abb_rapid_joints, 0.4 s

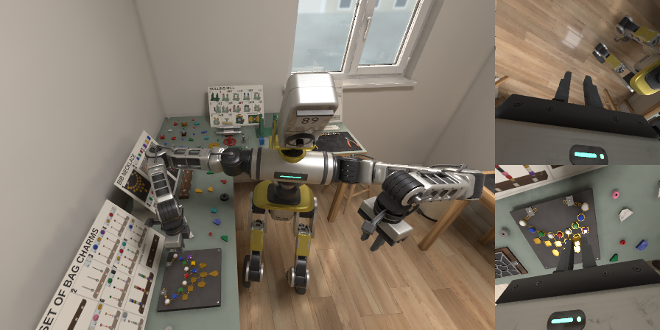R joints 70 92 -71 125 -90 89 112, 312 -377 123, 0 0 -100, -98 -20 0, 15. L joints 124 55 -90 115 120 -106 4, 340 214 317, 0 -1 -100, -87 -49 1, 24. Torso joints 380. Base. Camera 732 -73 877, -77 -10 -63, -12 99 -1
T_ROB_R: MoveAbsJ [70.1,92.0,-71.0,125.4,-90.0,88.7,112.1], vmax, fine, tool0;
T_ROB_R: g_MoveTo 14.8;
T_ROB_L: MoveAbsJ [123.6,55.0,-90.2,115.1,120.1,-105.6,3.7], vmax, fine, tool0;
T_ROB_L: g_MoveTo 24.3;
Set_torso [380.2];
Set_base [0.0,0.0,0.0];

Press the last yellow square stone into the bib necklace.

T_ROB_R: MoveAbsJ [70.3,71.5,-75.3,110.9,-97.2,88.4,117.3], vmax, fine, tool0;
T_ROB_R: g_MoveTo 0.0;
T_ROB_L: MoveAbsJ [123.6,55.0,-90.2,115.2,120.2,-105.6,3.7], vmax, fine, tool0;
Set_base [-0.2,0.0,0.0];
